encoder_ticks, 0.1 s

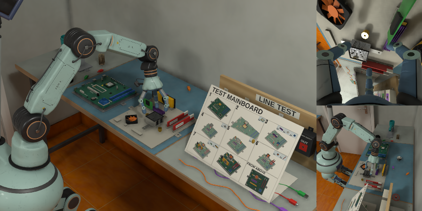R joints 9 24 83 -21 67 19, 497 -164 55, -14 -34 -93, 95 -32 -3, 94, tips 0 -56 147, 47 26 147, -48 28 147. Torso joints 110. Base. Camera -658 -1385 1148, 58 61 -54, 72 -69 0
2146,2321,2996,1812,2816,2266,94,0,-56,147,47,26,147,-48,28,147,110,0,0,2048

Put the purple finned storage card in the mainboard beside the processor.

2153,2316,2980,1844,2820,2213,77,0,-49,147,37,21,147,-38,22,147,110,0,0,2048
